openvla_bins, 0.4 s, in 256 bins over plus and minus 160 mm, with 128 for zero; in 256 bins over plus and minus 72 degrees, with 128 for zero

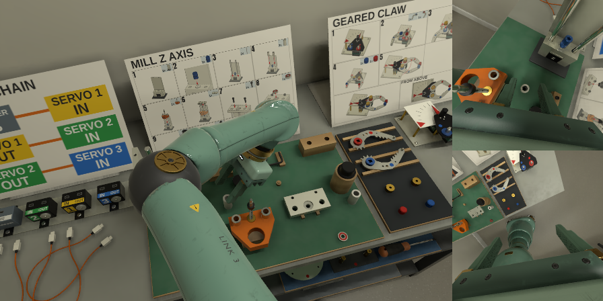R 518 -85 394, 7 58 81, 100 -6 -5, 110. L 1 89 721, -46 71 53, -47 -70 54, 44. Base. Camera 737, -7 -57 -82

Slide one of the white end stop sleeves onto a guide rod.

128 128 128 128 128 128 255 130 143 148 128 128 128 103 128 128 128
